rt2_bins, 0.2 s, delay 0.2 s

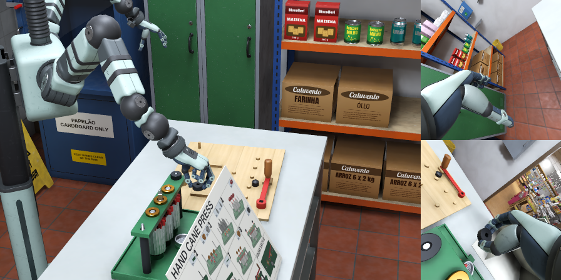R 346 -625 169, 2 -1 -100, 89 -45 2, 23, tips 13 21 104, 20 57 105, 6 57 105, -9 37 47. L 490 275 246, 0 0 -100, -100 0 0, 81, tips 13 10 103, 18 -89 104, 3 -89 105, -11 -90 102. Base. Camera -88 -1901 1013, 31 83 -47, 93 -36 -3

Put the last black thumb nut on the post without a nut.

0 97 108 136 128 128 126 228 128 128 128 128 128 128 128 128 128 128 128 128 128 128 128 128 128 128 0 128 128 128 128 128 128 128 128 128 128 128 128 128 128 128
